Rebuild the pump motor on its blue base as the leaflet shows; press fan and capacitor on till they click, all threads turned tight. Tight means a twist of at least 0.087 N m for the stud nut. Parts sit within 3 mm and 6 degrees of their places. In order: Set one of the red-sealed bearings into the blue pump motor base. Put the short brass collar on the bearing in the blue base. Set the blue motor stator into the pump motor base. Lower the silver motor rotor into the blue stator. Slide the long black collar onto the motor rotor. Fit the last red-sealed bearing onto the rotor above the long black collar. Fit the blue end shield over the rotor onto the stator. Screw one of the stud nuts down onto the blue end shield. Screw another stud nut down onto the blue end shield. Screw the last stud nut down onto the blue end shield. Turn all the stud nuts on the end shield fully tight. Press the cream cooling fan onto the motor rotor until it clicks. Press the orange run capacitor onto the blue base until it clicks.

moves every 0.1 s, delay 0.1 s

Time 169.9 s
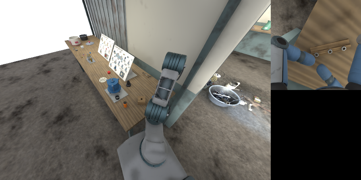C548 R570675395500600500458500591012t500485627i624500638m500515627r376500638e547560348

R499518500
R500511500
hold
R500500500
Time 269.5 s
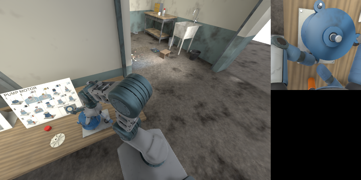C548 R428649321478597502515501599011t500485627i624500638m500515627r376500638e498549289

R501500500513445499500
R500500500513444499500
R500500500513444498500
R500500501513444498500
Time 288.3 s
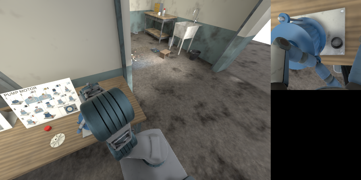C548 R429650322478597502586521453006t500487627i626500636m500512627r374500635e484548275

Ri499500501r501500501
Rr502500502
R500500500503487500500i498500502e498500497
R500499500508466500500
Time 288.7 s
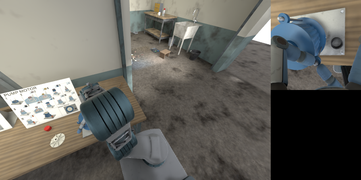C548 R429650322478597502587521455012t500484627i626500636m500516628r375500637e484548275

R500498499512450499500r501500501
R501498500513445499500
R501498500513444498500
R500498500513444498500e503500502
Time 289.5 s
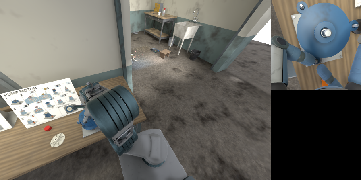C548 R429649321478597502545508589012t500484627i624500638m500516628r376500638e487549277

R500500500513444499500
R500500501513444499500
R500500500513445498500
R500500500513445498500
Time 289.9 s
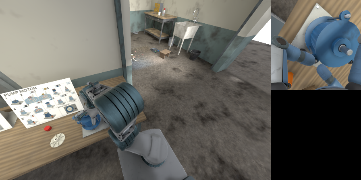C548 R429649322477597502465490593012t500484627i624500638m500516628r376500638e490549280

R500500500512444498500
R501500500512444499500e505500507
R501500500512444499500
R500499499513444499500
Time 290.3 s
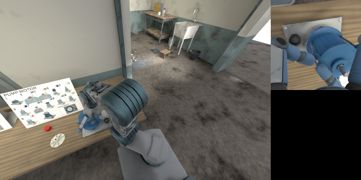C548 R429649322477597502409478536012t500484627i624500638m500516628r376500638e493549283

R500500500513444499500
R500500501513445499500
R500500500513445499500
R500500500513444499500
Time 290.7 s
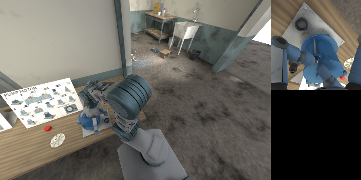C548 R429649322477597502413481455012t500484627i624500638m500516628r376500638e496549288

R500500500513444498500
R500500500513444499500
R500500500513444499500
R500500500513444499500
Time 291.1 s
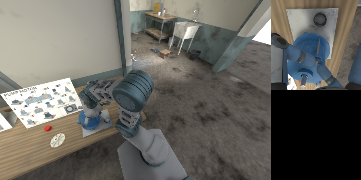C548 R429649322477597502475496403012t500484627i624500638m500516628r376500638e499549293

R500501500513445499500
R500502500513445499500
R500502500513444499500
R500501500513444498500e505499522
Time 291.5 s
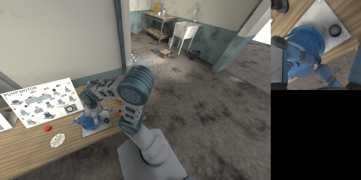C548 R429650322477597502553514416012t500484627i624500638m500516628r376500638e501549298

R500501500510457499500
R501501501504478500500e504500513
R500500499501494500500
hold
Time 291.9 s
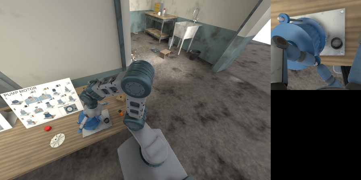C548 R429650322478597502586521454012t500484627i624500638m500516628r376500638e503548305

hold
Rt500505500m500495500
hold
Rt500505500m500495500
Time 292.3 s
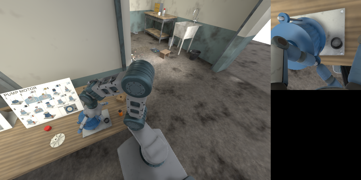C548 R429650322478597502586521454008t500487628i624500638m500514628r376500638e503549306

Rt500501500m500495500
Rt500501499m500499499
Rt500502498i497500503m500497497r503500503
Ri495500504r504500504
Rt500503498i494500505m500497497r505500504
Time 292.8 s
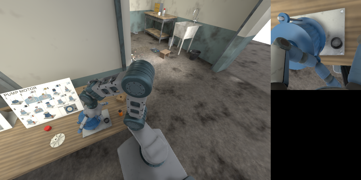C548 R429650322478597502586521454003t500489627i623500639m500511627r377500639e503549306

Ri495500504r505500504
Ri497500503
Ri507500494r494500494
Ri506500495r493500494
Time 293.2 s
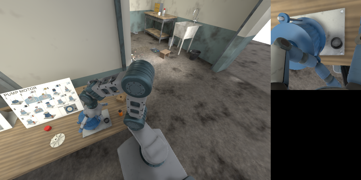C548 R429650322478597502586521454002t500489627i618500643m500511627r382500643e503549306

Ri504500496r493500493
Ri504500496
hold
hold
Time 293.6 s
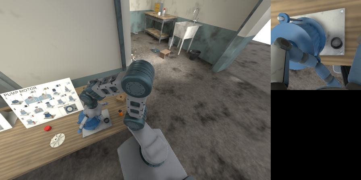C548 R429650322478597502586521454002t500489627i625500638m500511627r376500637e503549306

hold
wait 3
R500500500495522501500e501500507
R500500500490545501500
R500500500487556502500
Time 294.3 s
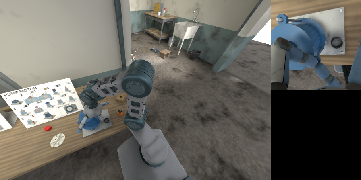C548 R429650322478597502580520444002t500489627i626500636m500511627r377500638e503548307

R500500500487557501500
R500500500487556501500
R500500500487556501500
R499500500487556501500m500496497
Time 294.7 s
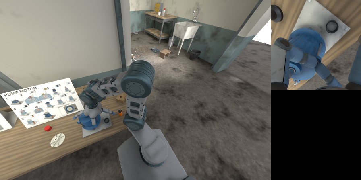C548 R429650321478597502513505401002t500490627i626500636m500511627r377500638e503549305

R499500500487556501500
R499500501487556501500
R500500501488556501500
R500500501488556501500
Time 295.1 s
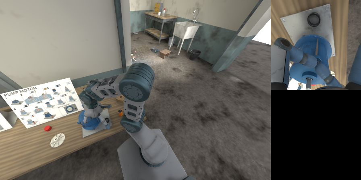C548 R429650321478597502437487424002t500490627i626500636m500511628r377500638e502549301

R500500501487556501500
R500500501487556502500
R500501501487556502500t500501499
R500501501487556501500t500502499
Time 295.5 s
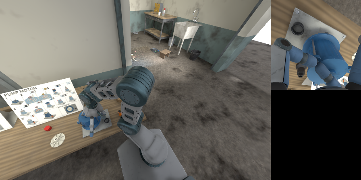C548 R429650321478597502403478497002t500490627i626500636m500510627r377500638e501549297

R500501501487555501500
R500501500487555501500m500498500
R500501500487556501500
R499501501487556501500
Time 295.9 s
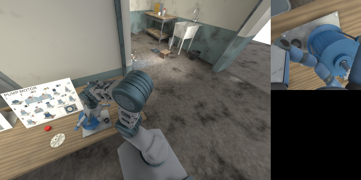C548 R429650321478597502433483572001t500489628i626500636m500509626r377500638e498549292

R499501501487556502500t500503497m500499500
R500501501487556502500m500500501
R500501501487556501500
R500501501487556501500
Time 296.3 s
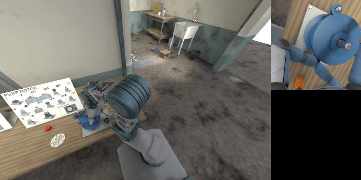C548 R429650321477597502507500600000t500489628i626500636m500509625r377500638e496549288

R500500501488556501500m500501502
R500500501488556501500
R500501502487556501500
R500501501487556501500m500501502
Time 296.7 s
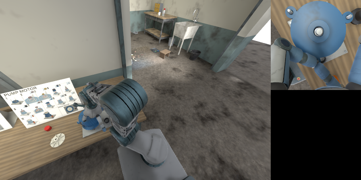C548 R429650321478597502577516562000t500490627i626500636m500509626r377500638e493549283

R501501501487556501500t500501499e489499490
R501501501487556501500e484499485
R501502500488552501500e481500483
R501502499492533501500t500500501
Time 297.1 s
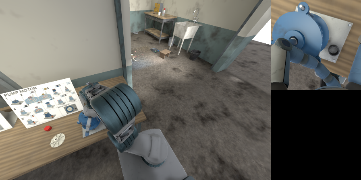C548 R428650322478597502596522482000t500491625i626500636m500509626r377500638e488549278

R501502499497513500500m500501502
R501502500
hold
Rm500502502
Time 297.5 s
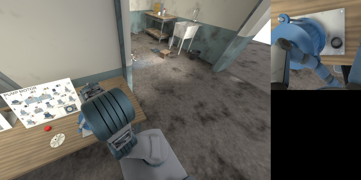C548 R429649322478597502586521453000t500491626i626500636m500509626r377500638e485548275

Rm500501501r498500499
Rm500500499r499500500
Rt500498500m500502500r501500501
R500502499500499500500t500495500m500505500r501500500
Rr499500499
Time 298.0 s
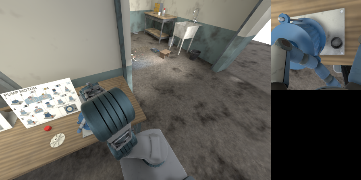C548 R429649322478597502586521453000t500491626i626500636m500510626r376500638e485548275

Rr501500500
R500500500i499500501r501500501
Rt500499501m500501501r501500501
R500496500t500499501i498500502m500501501
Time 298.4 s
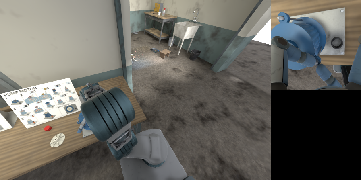C548 R429650321478597502586521453009t500486626i626500636m500514626r377500638e485548275

R500489500t500499501r499500500e499500491
R500482500500500499500t500499501e499500489
R500478500500500496500
R500475501499500492500
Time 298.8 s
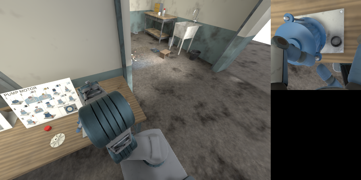C548 R429645321479598502586520454011t500485627i624500638m500515627r376500638e485548273

R500470501499500488500
R500469500499500487500
R500473500499500488500
R500482500499500492500
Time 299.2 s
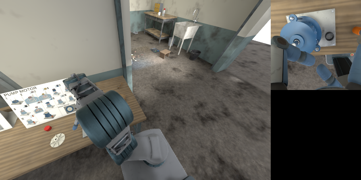C548 R429632322494600501588505453011t500485627i624500638m500515627r376500638e484548273

R500492500499500496500
hold
R500500500
hold
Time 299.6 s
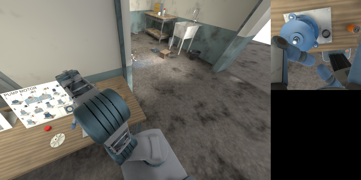C548 R429629321500600500588500453011t500485627i624500638m500515627r376500638e482549274

R500501502500498500500
R502505515500489500500
R503510530500480500500
R502515543500471500500
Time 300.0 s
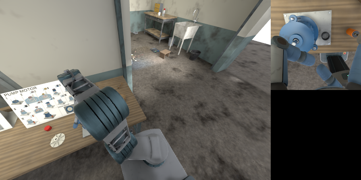C548 R430630326500600500593500463011t500485627i624500638m500515627r376500638e481549276

R501519550500466500500
R501520553500464500500
R502520554500463501500
R504519553500463501500
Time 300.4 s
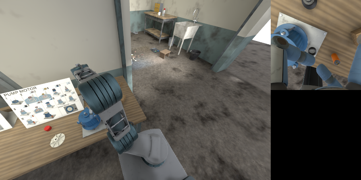C548 R430638346501600499599499511011t500485627i624500638m500515627r376500638e475550292

R506519553501463501500
R507519552501463501500
R509518552501463500500
R511518552501463500500
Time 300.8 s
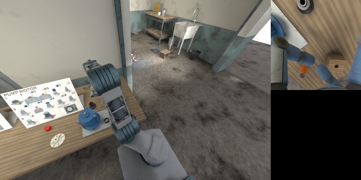C548 R432646368500600499579500561011t500485627i624500638m500515627r376500638e472554311

R513518552500463501500
R515518551500463501500
R517518551501463501500
R518517550501463501500
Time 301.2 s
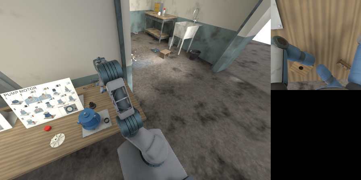C548 R438654390500600499537501593011t500485627i624500638m500515627r376500638e472561330

R520517550501464500500
R522517550501464500500
R522517549500463500500
R523516549500463501500
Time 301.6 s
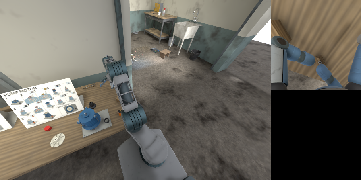C548 R446661411500600500484500599011t500485627i624500638m500515627r376500638e475571348

R523516547501464501500
R519513541501469500500
R513509532501476500500
R506505518501487500500
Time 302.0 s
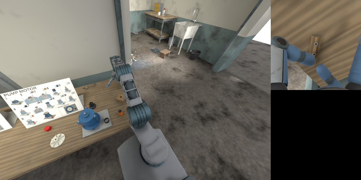C548 R455667429500600499440501580011t500485627i624500638m500515627r376500638e481586363

hold
hold
R500500500500500500500
hold
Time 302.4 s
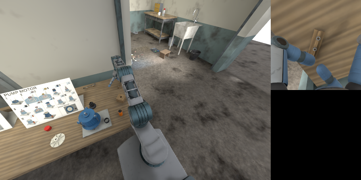C548 R456668432500600500434500575011t500485627i624500638m500515627r376500638e483591367

hold
hold
R500511499500502500500
R501523498500504500500
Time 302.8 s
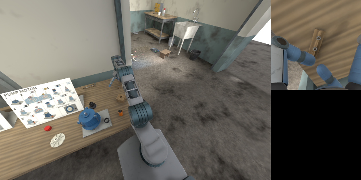C548 R456668433500600500434500575011t500485627i624500638m500515627r376500638e483591367

R501527498
R500522499
R500518500
R500517500
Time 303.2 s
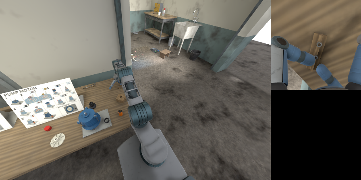C548 R456679432500600500437500577011t500485627i624500638m500515627r376500638e482594368

R500511500
hold
hold
hold
hold
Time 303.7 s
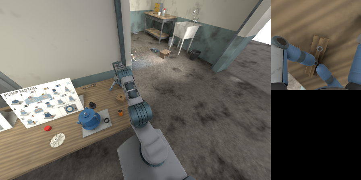C548 R456682432500600500437500577011t500485627i624500638m500515627r376500638e482596368

Rt500505500m500495500
hold
Rt500505500m500495500
Rt500505500m500495500
Rt500500499m500499500
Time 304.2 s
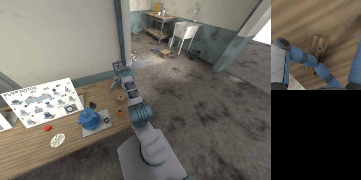C548 R456682432500600500437500577002t500490628i624500638m500511628r376500638e482596368

Rt500501498i497500502m500498497r501500501
Rt500502497i493500506m500496496r505500504
Rm500496496r507500506
Ri493500505r507500506
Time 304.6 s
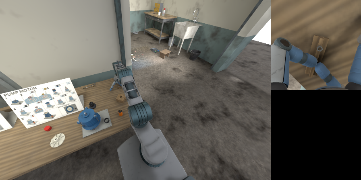C548 R456682432500600500437500577002t500490627i620500641m500511627r379500640e482596368

Ri493500505r507500505
Ri493500505r507500505
Ri493500505r507500505
Ri493500505r507500505
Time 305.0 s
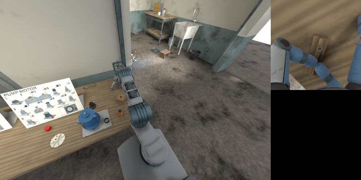C548 R456682432500600500436500577002t500490627i614500646m500511627r387500647e482596368

Ri504500497r499500499
Ri504500497
Ri504500497r497500498
Ri504500497r496500497
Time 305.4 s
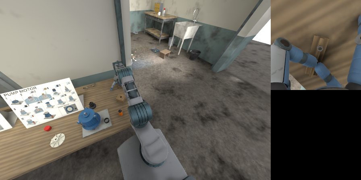C548 R456682432500600500437500577002t500490627i616500645m500511627r388500648e482596368

Ri504500497r496500497
Ri504500497
Ri504500497r496500497
hold
hold
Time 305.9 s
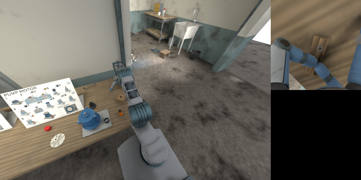C548 R456682432500600500437500577002t500490627i621500640m500511627r383500644e482596368

hold
R500498500
R500496500
R500493500
R500491500
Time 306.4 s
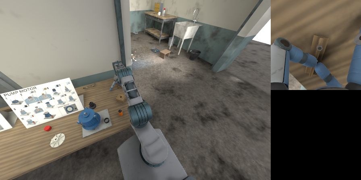C548 R456682432500600500437500577002t500490628i622500640m500511627r382500643e482595368

R500487500
R500484500
R500482500
R500482500
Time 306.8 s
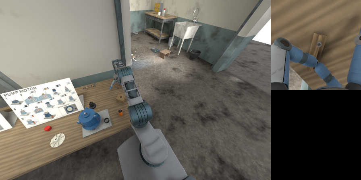C548 R456676432500600500437500577002t500490628i622500640m500511627r382500643e482593367

R500485500
R501490500
R500494500
hold
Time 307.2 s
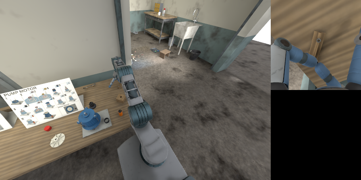C548 R456670432500600500437500577002t500490628i622500640m500511627r382500643e483590367

hold
hold
hold
R494497488500492500500
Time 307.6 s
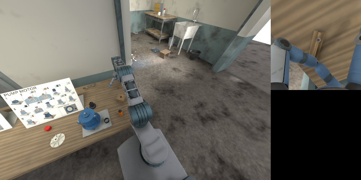C548 R456670432500600500437500577002t500490628i622500640m500511627r382500643e483590366

R486492475500483500500
R477486463500474500500
R472484457499469500500e485468470
R469483454499467500500
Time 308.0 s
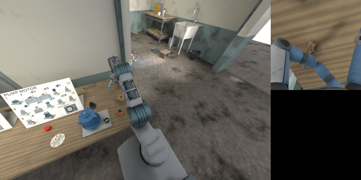C548 R449666421500600500418500557002t500490628i622500640m500511627r382500643e480581360

R468481453499467500500
R470481453498467499500
R471481453498466499500
R471481452498466500500
